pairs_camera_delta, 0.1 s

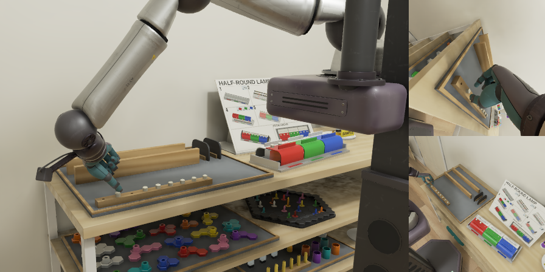R -216 118 905, 47 71 52, -54 -24 81, 10, tips 15 29 125, 15 65 125, 7 44 74, -10 40 66, -22 39 60. Base. Camera 369, 1 -98 -22

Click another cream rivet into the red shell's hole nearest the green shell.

position x=+4 y=-1 z=+0 rotation rx=-10.0 ry=-3.5 rz=+12.8 grip=-1 thumb thumb_x=+0 thumb_y=+0 thumb_z=-1 index index_x=+0 index_y=+0 index_z=+0 middle middle_x=+0 middle_y=+0 middle_z=+0 ring ring_x=+0 ring_y=+0 ring_z=+0 little little_x=+0 little_y=+0 little_z=+0 | base forward=+0 left=+0 turn_left=+0.0
